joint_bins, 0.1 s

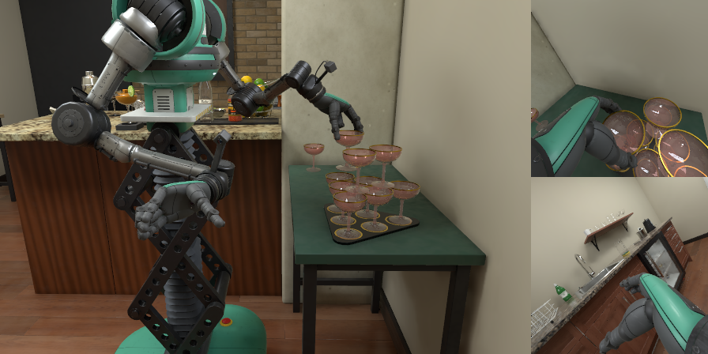R joints -41 9 13 116 112 99 0, 119 -543 215, 31 -93 -20, -92 -34 17, 96, tips 15 -12 123, 21 106 124, 4 106 125, -13 107 122, -28 104 102. L joints 31 20 -53 112 -4 -93 104, 479 21 253, 30 -34 -89, -75 -66 0, 83, tips 15 2 125, 24 -96 126, 6 -96 126, -10 -43 56, -22 -42 51. Torso joints 377. Base. Camera 271 -1140 465, -3 96 -28, 100 3 -1

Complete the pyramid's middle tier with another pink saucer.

128 128 128 128 128 128 128 255 128 128 128 128 128 128 128 128 128 128 128 128 128 128 128 128 126 127 125 128 130 128 180 128 128 128 128 128 128 128 128 128 128 128 128 128 128 128 128 128 128 128
